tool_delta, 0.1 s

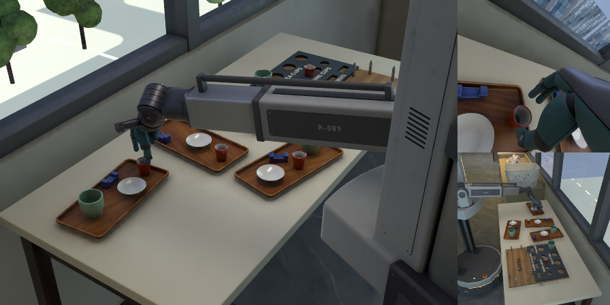R -234 862 1294, 0 100 0, -40 0 92, 53, tips 15 13 122, 24 81 123, 6 81 123, -8 31 78, -18 32 70. Base. Camera 1755, -1 56 83, 100 2 0

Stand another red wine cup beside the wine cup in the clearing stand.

R502499514500500500491t500505500i499495500m500495500r500500499l500500501 B500500500
